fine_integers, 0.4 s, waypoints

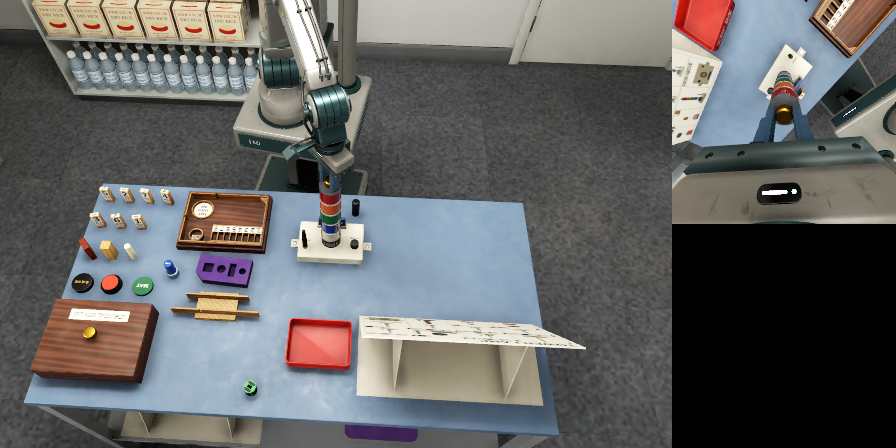R 426 223 289, 0 0 -100, -63 -77 0, 24. Base. Camera 1119 403 1234, -52 -12 -84, -23 97 0
42579,22269,28865,-29568,10552,-30,2399,0,0,0

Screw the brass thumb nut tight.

42372,22296,28934,-22083,22326,88,0,11,12,8
